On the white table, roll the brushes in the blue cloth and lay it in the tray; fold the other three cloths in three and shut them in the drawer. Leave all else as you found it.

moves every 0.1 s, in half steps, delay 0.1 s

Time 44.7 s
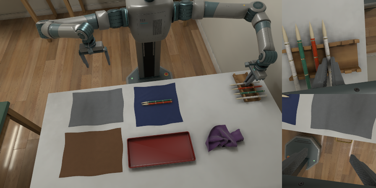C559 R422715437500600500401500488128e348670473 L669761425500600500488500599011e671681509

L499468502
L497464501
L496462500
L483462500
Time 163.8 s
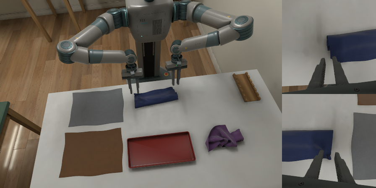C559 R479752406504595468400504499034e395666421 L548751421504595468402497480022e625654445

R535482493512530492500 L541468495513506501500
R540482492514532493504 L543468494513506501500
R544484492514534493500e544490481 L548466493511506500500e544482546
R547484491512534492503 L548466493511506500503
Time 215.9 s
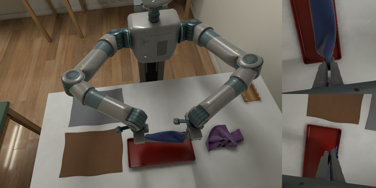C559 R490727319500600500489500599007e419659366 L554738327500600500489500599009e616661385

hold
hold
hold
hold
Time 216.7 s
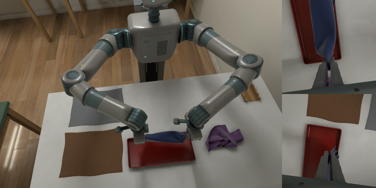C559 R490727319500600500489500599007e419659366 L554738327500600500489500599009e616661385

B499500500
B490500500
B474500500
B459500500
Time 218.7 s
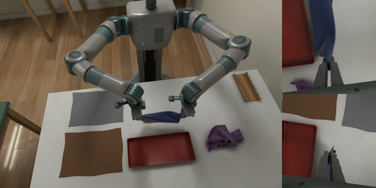C559 R487727349500600500489500599007e415659396 L550738356500600500489500599009e613661414

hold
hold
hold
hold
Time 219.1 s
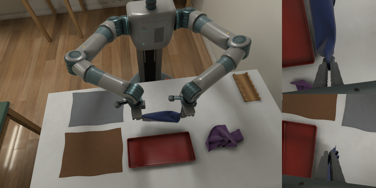C559 R487727349500600500489500599007e415659396 L550738357500600500489500599009e613661414

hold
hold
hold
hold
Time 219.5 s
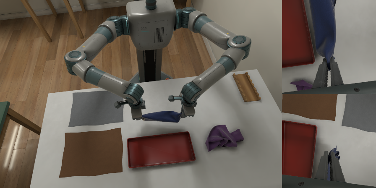C559 R487727349500600500489500599007e415659396 L550738357500600500489500599009e613661414

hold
R500500517 L500502517
R500504532 L499506534
R501506550 L501510552
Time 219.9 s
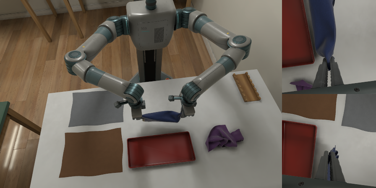C559 R487727351500600500489500599007e414659396 L550739358500600500489500599009e614661415

R501506561 L500510565
R501506572 L501512574
R502508576 L500514580e533496520
R501510578 L499516582
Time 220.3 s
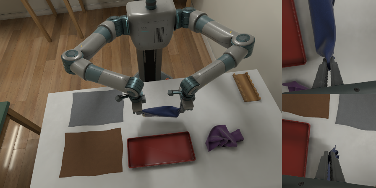C559 R487729361500600500489500599007e410659398 L550741369500600500489500599009e619661418

R501512578 L499518584
R502512576 L499518582
R502514570500498500500 L500520575
R502514559e492500503 L501520567
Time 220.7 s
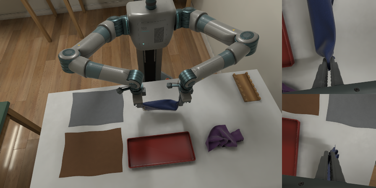C559 R487731373500600500488500599007e406659399 L550744381500600499489501599009e624661421

R503514546e495500502 L500520558
R503516536 L500522548500498500500
R504518527 L501524541
R504522521 L499526534
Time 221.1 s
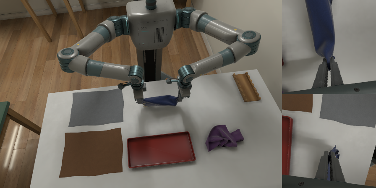C559 R488734379500600499488501599007e405659399 L550748389500600499488501599009e627662422

R505526519 L500528532
R506528517 L501530529e503512499
R506530517 L500532528
R505530515 L500532526
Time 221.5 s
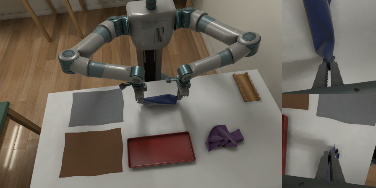C559 R488738381500600500488500599007e406660399 L550752393500600499488501599009e628664422

R506530513 L501532524
R504528510 L500530522
R504524510 L499528519
R503520508 L500522515
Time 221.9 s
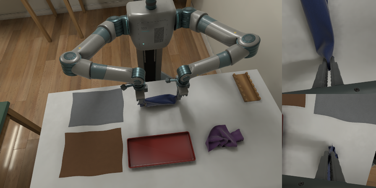C559 R489743383500600500488500599007e407664398 L550758397500600500488500599009e628667422

R503516508 L501518513
R501510507
hold
hold
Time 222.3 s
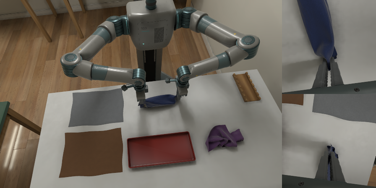C559 R490746384500600500488500599007e407665397 L550761398500600500488500599009e628668422

R499498502
hold
hold
hold
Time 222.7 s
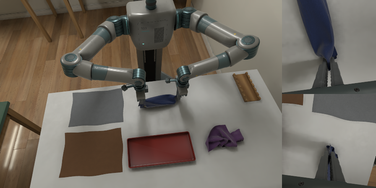C559 R490746384500600500488500599007e407665397 L550761399500600500488500599009e628668422

hold
hold
hold
hold
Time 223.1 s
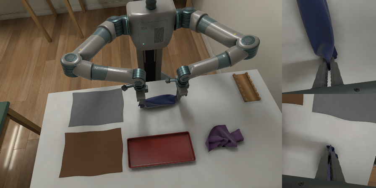C559 R490746384500600500488500599007e407665397 L550761399500600500488500599009e628668422

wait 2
R502500494 L499500502
R503502486500496500500 L499502502
R505506476500494500500 L499504502
R506508470500492500500 L499504502
R508510464500492500500 L499504502
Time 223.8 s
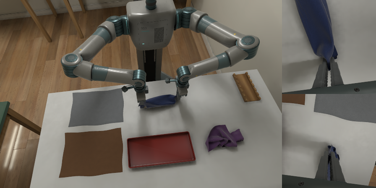C559 R490746381500600500486500599007e408666397 L550761399500600500488500599009e628669422

R509510463498490499500e516508491 L499504502
R510512465498490499500 L501506503
R509512467498488499500
R511516468500488500500 L501504503
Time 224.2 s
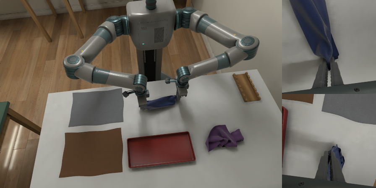C559 R492748375500600500481500598007e410667395 L550762399500600500488500599008e628669421

R511518468500486500500 L499504502
R513524468500484500500 L499506502
R512528470498484499500 L499506502
R513530473498484499500 L499506502
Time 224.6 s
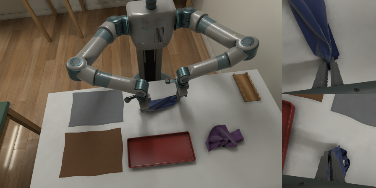C559 R493752370500600500473500596007e413670394 L551763399500600500488500599008e628670421

R512530475498484499500
R511526478498486499500 L499504504
R509522484500488500500
R504512489
